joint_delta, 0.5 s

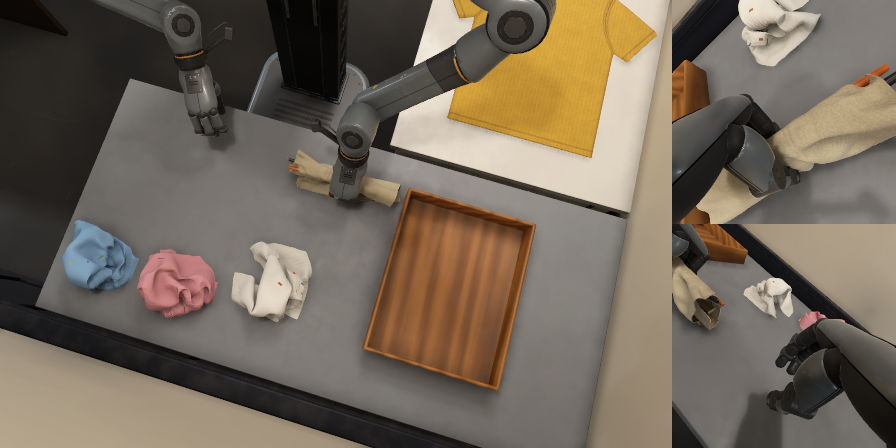R joints 49 56 -113 121 -26 -55 117, 359 -43 105, 9 16 -98, 93 34 14, 32, tips 17 22 124, 26 71 125, 6 71 124, -15 71 121. L joints 33 72 -92 112 10 -44 97, 400 261 31, -24 -1 -97, -97 -8 24, 9, tips 15 -22 124, 24 -48 124, 6 -48 125, -13 -49 121. Torso joints 819. Base. Camera 721 349 1165, -19 -6 -98, -30 95 0

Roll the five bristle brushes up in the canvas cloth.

R500500500500500500500499t500500500i500501500m500500500r500500500 L495497498497502504499491t503481496i499509496m500504497r500501499 B500500500
